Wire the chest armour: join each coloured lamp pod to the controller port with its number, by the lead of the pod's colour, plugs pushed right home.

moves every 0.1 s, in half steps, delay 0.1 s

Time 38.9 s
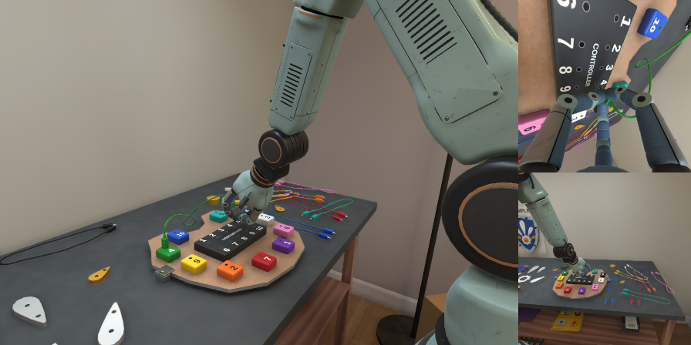C516 R490579424461579547448439560002t500493644i510503644m490503644e535452361

Rm532491476
Rt500512493
Ri467491475m532491475
Ri467491474m533491474
Ri467491475m532491475
R500502500t500512493i468491476m532492476
R498510502501500504500
R497518505503500506500t500511493i468492476
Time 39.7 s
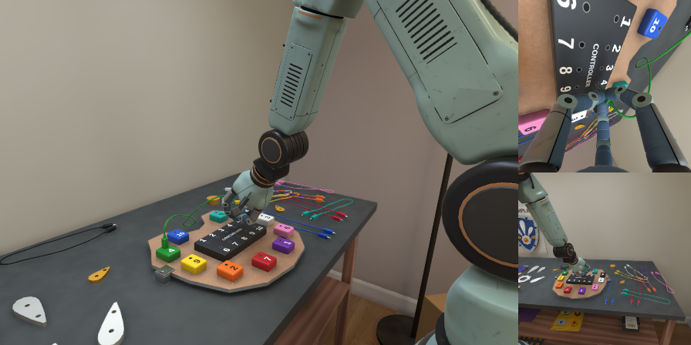C516 R489579423461579547448439560002t500493644i510503644m490503644e535452361

R497520506
R499518506502500502500
R502512502
R504512497t500510494
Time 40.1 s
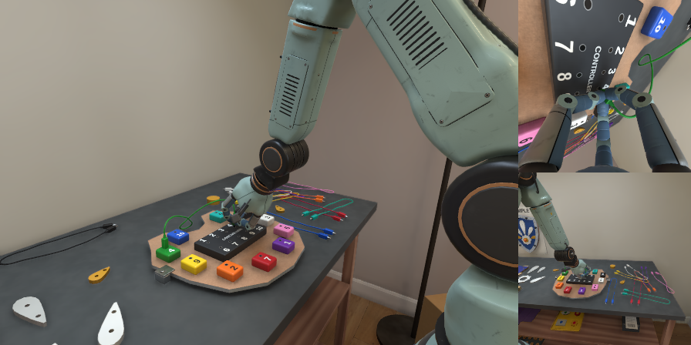C516 R489583425458577549450436558002t500494644i510503644m490503644e532455365

R502514498t500510494i467491475m532491475
R500514500t500510494m533491475
Ri467490474
R498510502
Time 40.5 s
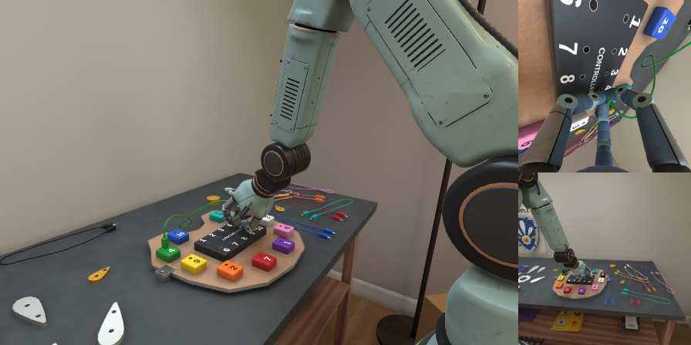C516 R489584424458576549451435558002t500494643i510504644m490504644e532455365

hold
Rt500509495
Ri467490474m533490474
hold
Rt500508495
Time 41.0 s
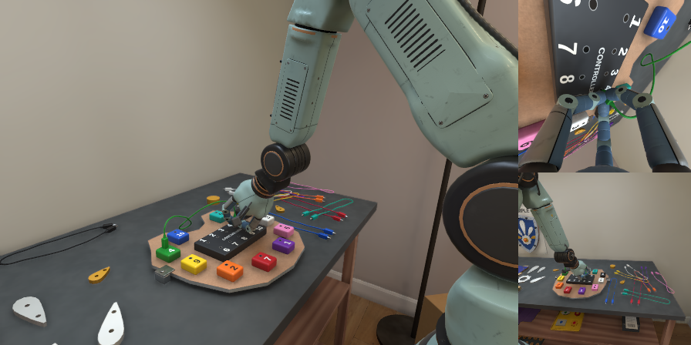C516 R489584425458576549450435558002t500494643i510504644m490504644e532455365

R502506498
R504506497
R504506499
R505504503
